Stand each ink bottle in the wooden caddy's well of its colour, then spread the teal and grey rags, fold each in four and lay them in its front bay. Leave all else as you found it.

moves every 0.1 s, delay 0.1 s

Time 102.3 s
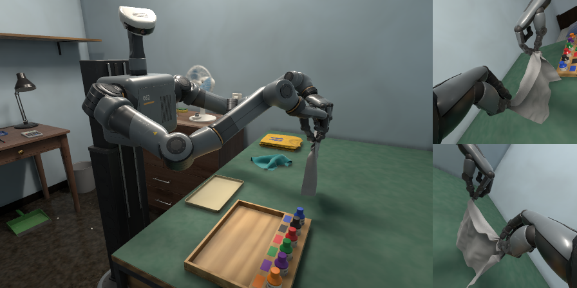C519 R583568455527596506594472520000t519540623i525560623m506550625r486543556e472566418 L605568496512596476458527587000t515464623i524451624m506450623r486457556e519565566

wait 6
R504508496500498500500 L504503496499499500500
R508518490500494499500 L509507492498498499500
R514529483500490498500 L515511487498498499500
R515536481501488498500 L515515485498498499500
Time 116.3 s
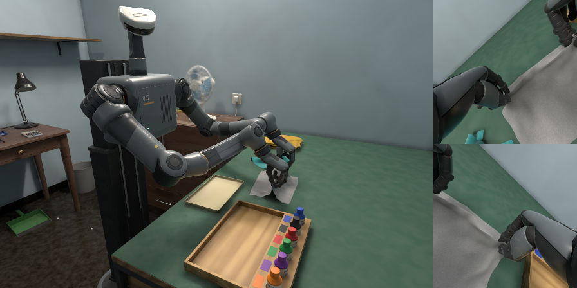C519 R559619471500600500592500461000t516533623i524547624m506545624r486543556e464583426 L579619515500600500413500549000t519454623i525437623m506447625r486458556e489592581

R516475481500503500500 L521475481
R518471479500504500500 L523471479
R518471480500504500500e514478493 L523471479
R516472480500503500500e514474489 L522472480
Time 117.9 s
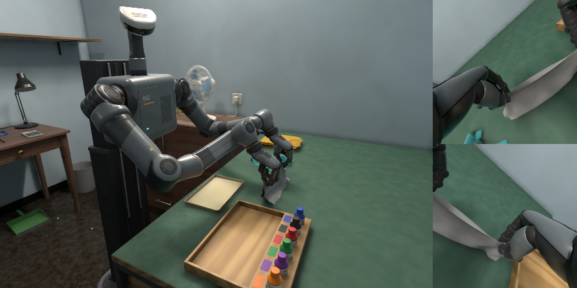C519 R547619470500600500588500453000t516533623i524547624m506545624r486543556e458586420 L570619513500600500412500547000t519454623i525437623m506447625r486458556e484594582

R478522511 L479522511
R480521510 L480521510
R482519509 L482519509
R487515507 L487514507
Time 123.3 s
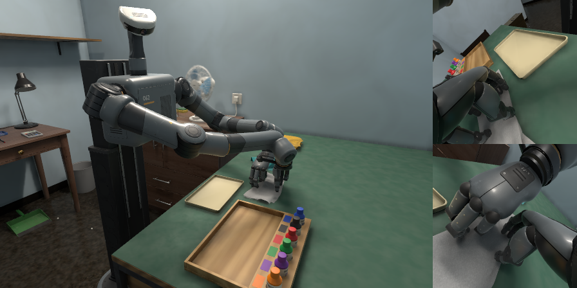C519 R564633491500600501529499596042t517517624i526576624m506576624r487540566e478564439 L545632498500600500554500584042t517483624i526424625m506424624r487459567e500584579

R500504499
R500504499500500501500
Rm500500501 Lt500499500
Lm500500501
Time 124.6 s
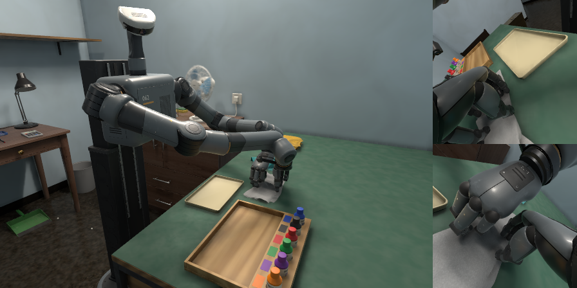C519 R563633490500600500529500596031t517520624i525568624m506568624r487540566e478563439 L545632498501600501554499584029t516479624i525435625m506432625r487459567e500584579

Ri500496500m500495500 Li499506500m500505500
Ri500496500m500495500 Li499506500m500505500
Ri500496500m500495500 L501504502500499500500i499507499m500505500
Rt500501500i500495500m500496500 Lm500505500
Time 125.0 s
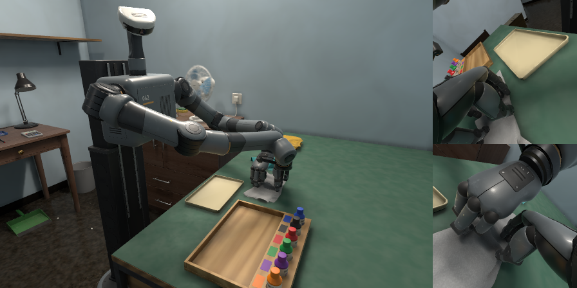C519 R563633490500600500529500596025t517521623i525563625m506562624r487540566e478563439 L544632497500600500554500584023t517478623i525439626m506437625r487459567e500584579

Ri500495500m500496500 L502504502i500502499m500505500
Ri500495500m500496500 Lm500505500
Ri499494499m500496500 Lm500505500
Ri499493499m500495500 Lt500496500i500502499m500501499
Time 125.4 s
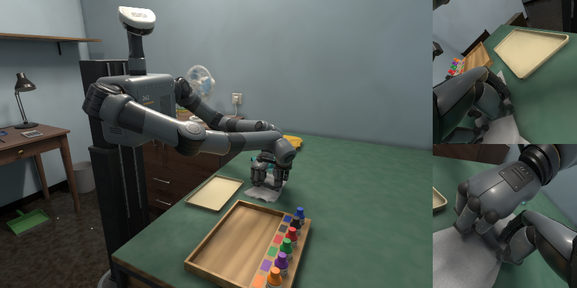C519 R563633491500600500529500596021t516521623i525560625m506558624r487540566e478563439 L544632497500600500554500584018t517477623i524443624m506442625r487459567e500584579

Rm500495500 Lt501489498i499506498m500504498r500500497
Ri500495500m500496500 Lt501482496i499510497m500506497
Ri500496500m500496500 Lt501482496i499509498m500507497r500500497
Ri500495500m500496500 Lm500506498r500500497
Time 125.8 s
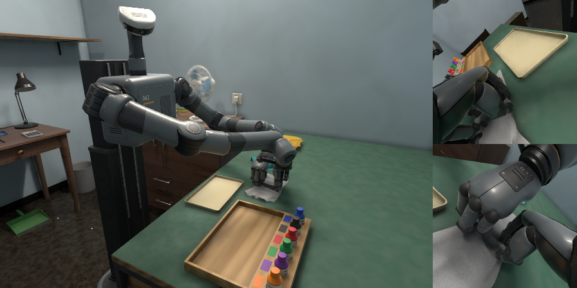C519 R564633491500600500528500596016t516520623i524553625m506552624r487540566e479563439 L545633498501600500554500584002t517467621i524449622m506447622r487459564e500584579

Ri500495499m500496500 Lt501490497i500506498m500505498r500500497
Rt501508500i500497499m500499500 Lt501492498i500506499m500505499r500500497
Rt501516498i500494498m500496498r500501498 Lm500505499r500500497
Rt502522495i499492497m500493496r500500497 Lt501491497i499506498m500506498
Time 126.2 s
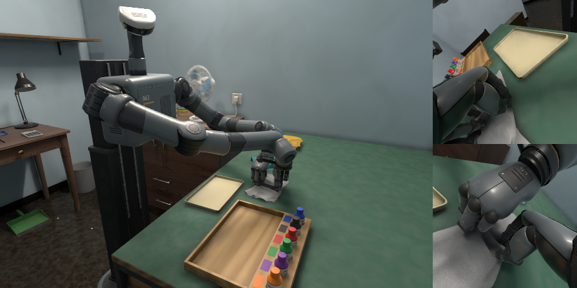C519 R563633490500600500529500596010t517522624i524549624m506549624r487540566e478563439 L545633498501600500554500584000t518462621i524452623m506449622r487459561e500584579

Rt502521494i499491496m500492496 Lt501489497i499508498m500507498r500499497
Rt501516495i499492496m500492496r500500497
Rm500494497r500500497 Lr500499498
Rr500500497 Lt502488496i499508497m500507497r500499499
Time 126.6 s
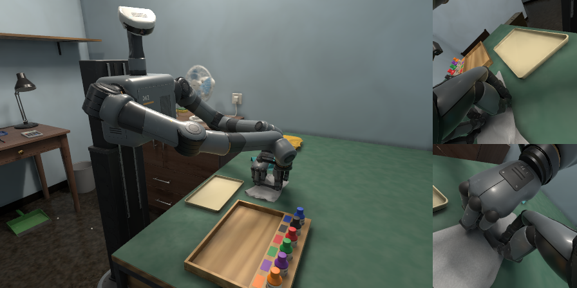C519 R563633490500600500529500596000t517532622i523547624m506545622r487540563e478563439 L545633498501600500554500584000t517462622i524453624m506451623r487458557e500584579

R500503501r500500497 L501503501t502487496
R500503501500500500500 Li499509496m500507497
Rr500501497 Lm500508496
Lt502486495
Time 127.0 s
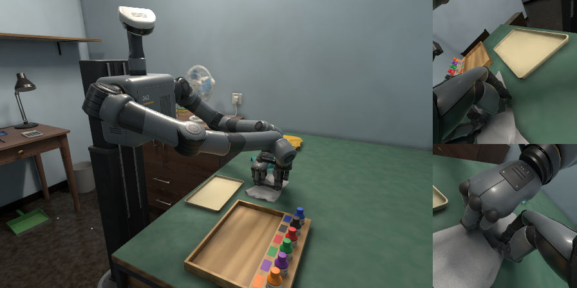C519 R563633490500600500529500596000t517532622i523547624m506545622r487540559e478564439 L545633498501600500554500584000t517462622i523453624m506451623r486457557e500584579

hold
R501501501r500501499 L501502501
R501496501 L501497501
R500489501r500502499 L501490501
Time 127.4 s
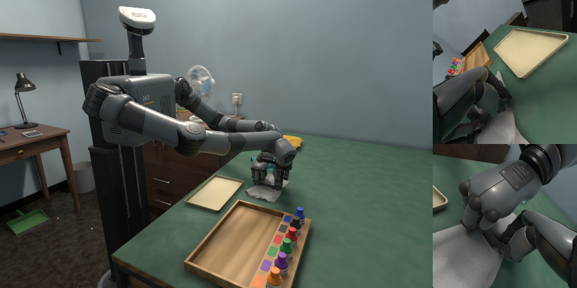C519 R564632491500600500529500596000t517532622i523547624m506545622r487542557e478563439 L545632498500600500554500584000t516462622i523453624m506452623r486457557e500584580

R500480499t501515495 L500480500
R499473498 L499472499
R499470499 L499470500m500507497
R500471500t501515496 L500472500
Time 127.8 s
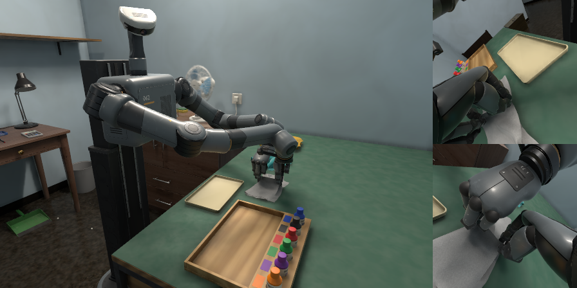C519 R563622490500600500529500596000t517532622i524547624m506545622r486543556e478561433 L545622498500600500554500584000t516462622i523453624m506453623r486457557e502581581

R501477501 L501477500
R500484501i499491496m500494497 L500483500
R500491500t501515495 L500492501
hold
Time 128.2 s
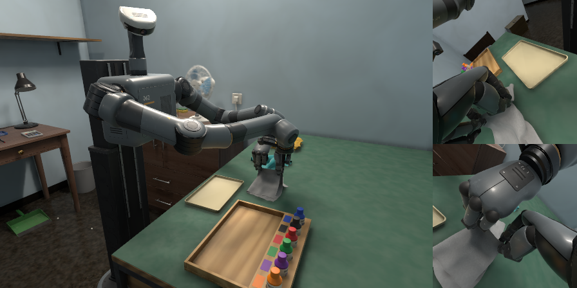C519 R564614490500600500529500596000t518533623i524548624m506545623r486543556e479559431 L545614498500600500554500584000t516462622i523453624m506453624r486457557e503579581

Rt501516495
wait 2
R499500500
R499502500 L499502500
R498506500 L498506500
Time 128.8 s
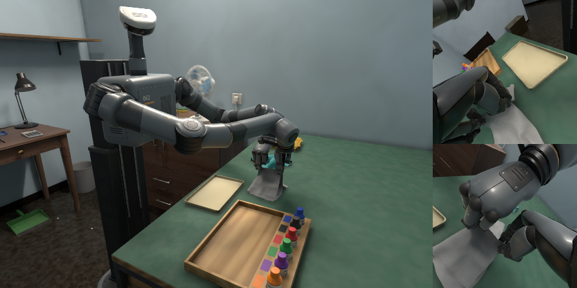C519 R564614490500600500529500596000t518533623i524548624m506545623r486543556e479559431 L545614498500600500554500584000t516462622i523453624m506453624r486457557e503579581

R498512501 L497511501
R497517502 L497516501
R496519502 L496519502
R496519502 L496519502
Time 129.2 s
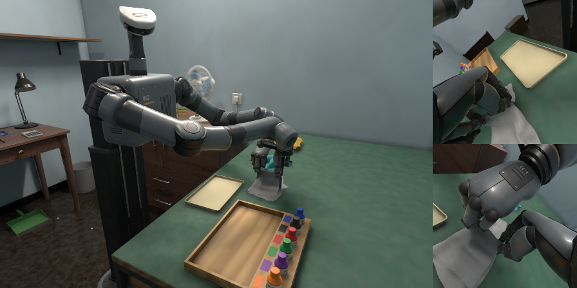C519 R562620491500600500529500596000t518533623i524548624m506545623r486543556e478562431 L544620498500600500554500584000t516462622i523453624m506453624r486457557e501581582

R496519501 L496519502
R497518501 L497518501
R498516501e498502502 L498515500
R498514501 L498514501
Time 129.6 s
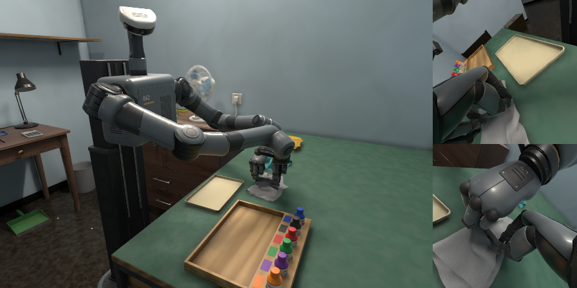C519 R561628492500600500529500596000t518533623i524548624m506545623r486543556e477565433 L542628499500600500554500584000t516462622i523453624m506453624r486457557e499583582

R498511500 L498512501
R498509500 L498509501
R500506500 L499505500
R500503500
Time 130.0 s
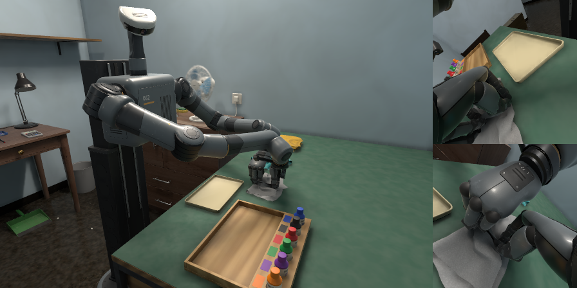C519 R560632492500600500529500596000t518533623i524548624m506545623r486543556e477566434 L542632499500600500554500584000t516462622i523453624m506453624r486457557e498584582

hold
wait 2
Rt501515495m500494497 Lm500506496
Rt500508498i500499500m500503500r500499502 Lt502495498i500499500m500497499r500501502
Rt500494500i502518503m500519502r500497506 Lt501510501i502483502m500482501r500502506
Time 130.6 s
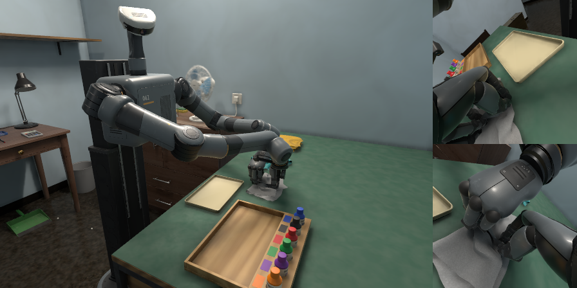C519 R560632492500600500529500596000t518533623i524548624m506545623r486543556e477566434 L542632499501600500554500584000t516462622i523453624m506453624r486457557e498584582

Rt499485501i502526501m500527502r500499506 Lt500521502i502474501m500474501r500501507
Rt499481501i502525499m500521500r500498507 Lt500524502i502475500m500476501r500500506
Rt499482501i502523498m500516500r500500506 Lt499521501i502484499m500476501r500501505
Rt500486500i502518496r500499504 Lt500508500m500481501r500501503
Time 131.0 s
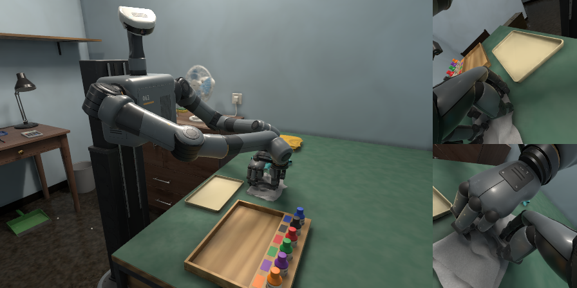C519 R560632492500600500529500596032t517522623i526571625m506570624r487540564e477566434 L542632499500600500554500584035t517481624i526427625m506431623r487459564e498584582

Rt500488500i501507498 Lt500502500m500484501
Rt500490500i500499500 Lt500498500m500489501
Ri500495502
Rt500495501m500501500 Lt500496500
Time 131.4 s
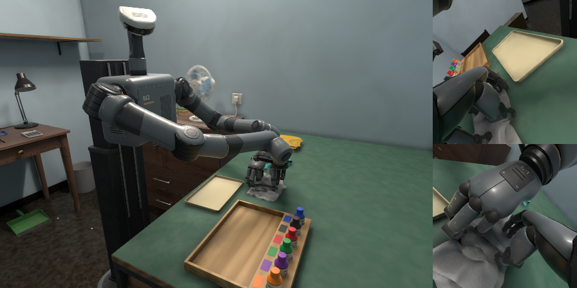C519 R560633492500600500528500596049t517513623i527580624m506576625r487540567e477566434 L542632500500600500554500584048t517485624i526423624m506417623r487460567e498584582

Rt500507500i500499500m500497499r500500499 Lt501488499i500505500m500503501r500500499
Rt501517499i500496500m500493499r500500497 Lt501479496i499509499m500509500r500500497
Rt502525496i499492499m500489497 Lt502474493i499513498m500513499
Ri499492499m500491498r500500497 Lt501485496i499509498r500500497
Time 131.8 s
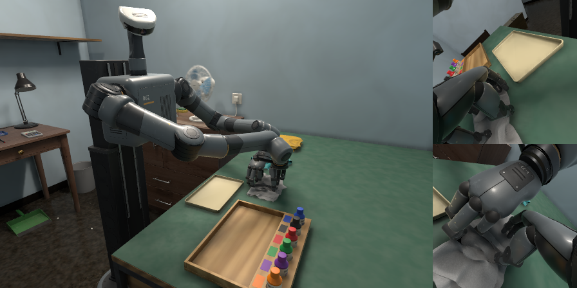C519 R560633492500600500529500596036t517521623i526576624m506572624r487540565e477566434 L541632499500600500554500584027t518469622i526430624m506422623r487460565e498584582

Rt500510498i500494499m500494499r500500497 Lt500498500i500504500m500505500r500500497
R500500501t499500501i500497500m500498501r500500497 L501500501t499506503r500500497
Rt499495502r500500497 Lt499507503i500499501m500500501r500500497
Rt499495502m500500501r500500497 Lt499506502m500500501r500500497
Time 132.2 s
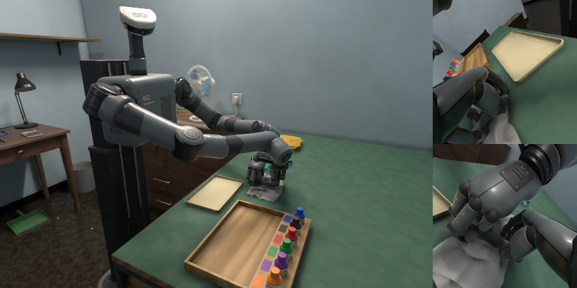C519 R560633492500600500529500596016t518535621i526569624m506564623r487540561e477566434 L542633499500600500554500584014t518463620i525436623m506429623r487460561e498584582

Rr500501498 Lt499504502r500499498
Rt500497501m500500501r500502499 Lt500504502i500499501m500499501r500499500
Rt500497501r500501501 Lt500503501r500499502
R501499499t500497501i500500501r500500503 L500499500r500500503
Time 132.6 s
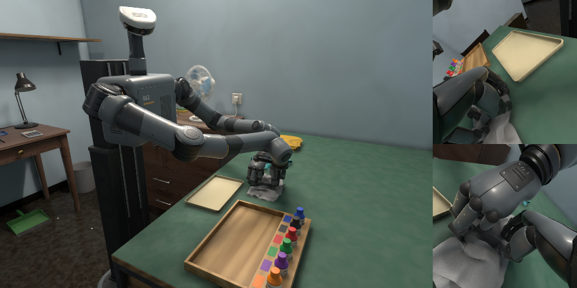C519 R560633492500600500529500596019t517531622i526569624m506564624r487542559e477566434 L542632500500600500554500584021t517469623i525434624m506429624r487459560e498584582

R502494498t500497501r500499503 L500494500m500500501r500500503
R503487498r500499503 L500487500
R505478498t500495501m500505501r500499505 L500478499r500500502
R506472497t500490501i501506500m500511501 L499473500t500509501i501493500m500499500r500501505
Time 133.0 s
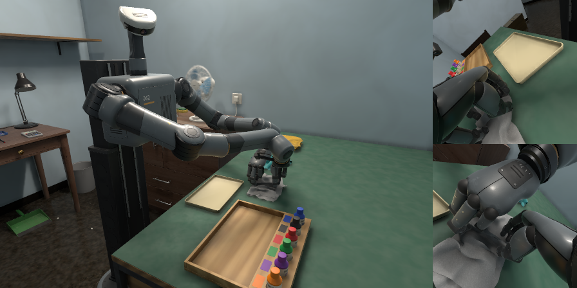C519 R562627491500600500529500596023t517527623i526569625m506565624r487540563e478564433 L542627499500600500554500584022t517470623i525434625m506429625r487459563e499583583

R506475497t500489500i501508500m500512500 L499476500t500514501i501489500m500494500r500501504
R504482498 L499483500
R502491499r500500501 L501491500
hold
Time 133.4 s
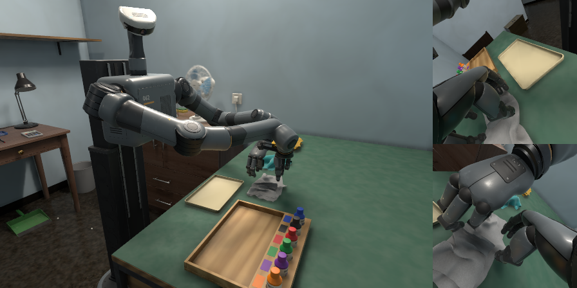C519 R564619490500600500529500596043t517517623i526577625m506577624r487540566e479560432 L542619499500600500554500584043t517483624i526424625m506423625r487460567e500581584

R500500500
L499500500
hold
hold
R497499493501505499500 L505500503499495501500
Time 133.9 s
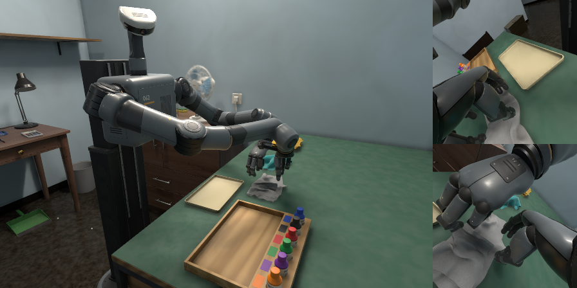C519 R564619490500600500529500596044t517517623i526577625m506577624r487540567e479560432 L542619499500600500554500584044t517484624i526423625m506423625r487460567e500581584

R494499485502511498500 L511499508497489501500
R491498476504518497500 L516498512496482501500
R487497471505523497500 L521498515495477501500e483506512
R486496470506525497500e468515454 L523499515494475502500
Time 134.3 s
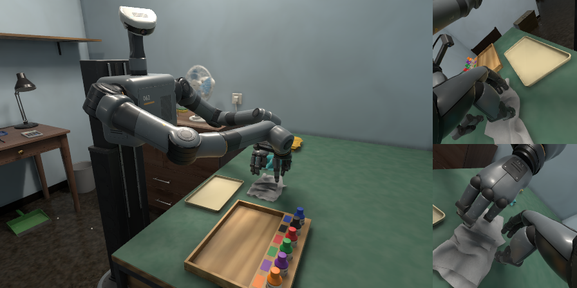C519 R561618483503600503547495588044t517517623i526577625m506577624r487540567e470567415 L547619503499600495536505593044t517484624i526423625m506423625r487460567e495582588

R487497472506525496500e467514462 L524500512493475502500
R489498476505524495500 L524501505493475501500
R490499480505523495500 L523503497494474499500
R493498484504521494500 L522504488494474498500
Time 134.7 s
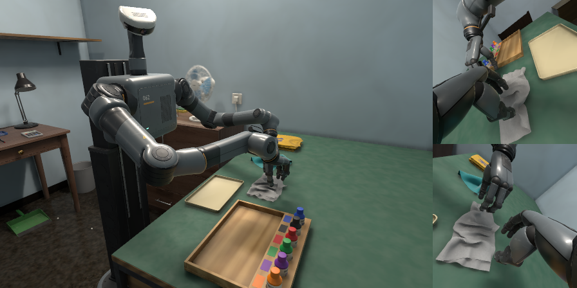C519 R556617472512599509575485564044t517517623i526577625m506577624r487540567e456574402 L558619507500599485498515599044t517484624i526423625m506423625r487460567e489585590

R495499487503520494500 L521506481494475498500
R496500489503520494500 L522507476494475497500
R497501490503520494500 L522507474494475497500
R498501491502519494500 L520507475494476497500
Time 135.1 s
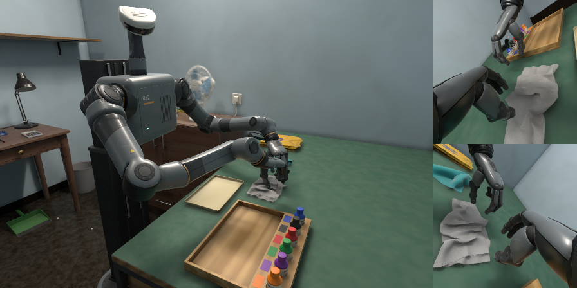C519 R554616466523597509589475538044t517517623i526577625m506577624r487540567e445585403 L568621498510597478462524589044t517484624i526423625m506423625r487460567e486593583

R498501494502517495500 L516508478494479497500
R500502497501510497500 L509511485497487497500
R502503501 L503515494
R502504502 L501517498
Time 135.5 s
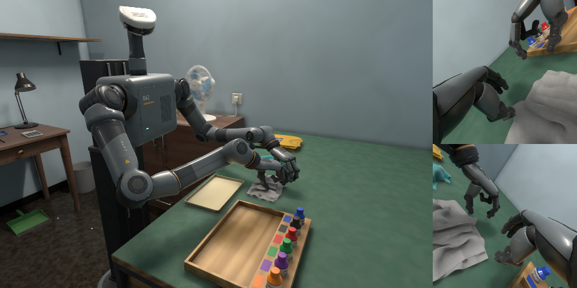C519 R554616464530595507593469519044t517517623i526577625m506577624r487540567e442591408 L574626491518595476442530576044t517484624i526423625m506423625r487460567e482599575

R502504503 L500516500
R502504505 L499509502
R503505507 L499503505500500500500
R505508509 L501503510
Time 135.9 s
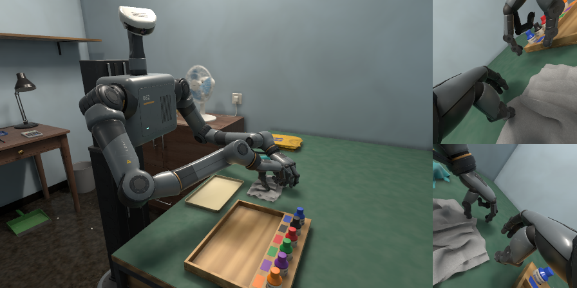C519 R554618466530595506593469519044t517517623i526577625m506577624r487540567e443592410 L574630491519595476442531576042t517482624i526423625m506423625r487460567e481599575

R506509512 L502503516t499503500
R506509513 L501503519
R506509513 L501502519t498506500
R506510512 L501502519e495497510
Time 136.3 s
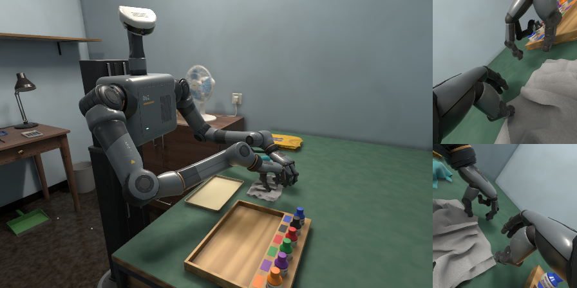C519 R557622470530595506593469519044t517517623i526577625m506577624r487540567e445593415 L574630497519595475442531575040t518479623i526423625m506423625r487460567e480598579

R505511511 L501502518t498507500
R503513506 L500502514t498507500
R501515501 L500502511t498508500
R499514497 L500502511t498507501
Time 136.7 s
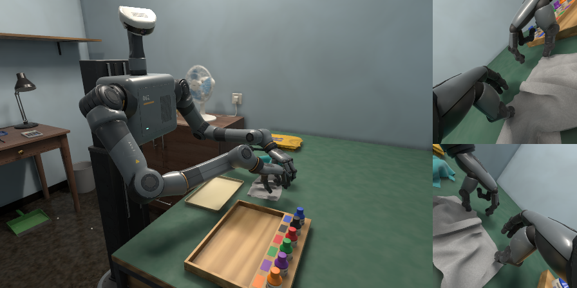C519 R559627474530595506593469519044t517517623i526577625m506577624r487540567e446594418 L575630504519595475442531575042t517482623i526423625m506423625r487460567e478596583

R497511495 L501503512t498507501
R496506492 L501503514
R495504488 L501503516
R495503486t498497501 L501504516
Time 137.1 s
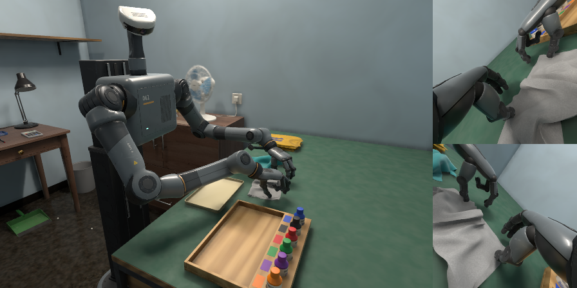C519 R557630472531595507593469519041t518520623i526577625m506577624r487540567e443595417 L575630509519595475442531575044t517483624i526423625m506423625r487460567e477595586

R495502487t498495501 L501503514
R497498491t497494501 L500499509t498507500
R499493496t497494500 L500493504
R498483500499501502500t498495500e506492492 L497483503502501502500
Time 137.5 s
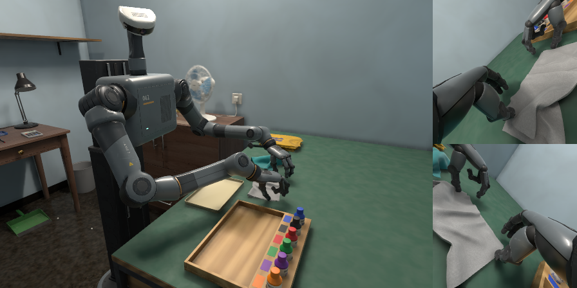C519 R555630468530595506593469519044t517516624i526577625m506577624r487540567e441595414 L575629514519595476442531575047t516487624i526423625m506423625r487460567e477593589

R494474501499501506500t501500500e511488490 L493475505505502504500t500498500
R488473502498502513500t501502500e517484492 L487474511511502508500t501495500
R483477503497502519500 L483477514516503511500
R484482503496502519500 L484482513515503511500t501497500
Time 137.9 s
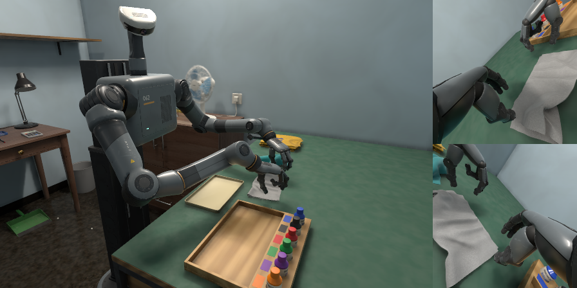C519 R551620468517598504597482517045t516515624i526577625m506577624r487540567e448589410 L571620517510599487442517580046t516486624i526423625m506423625r487460567e481586594

R488488502497501514500 L488488510511503508500
R493493501499501508500 L494494506506502505500
hold
hold
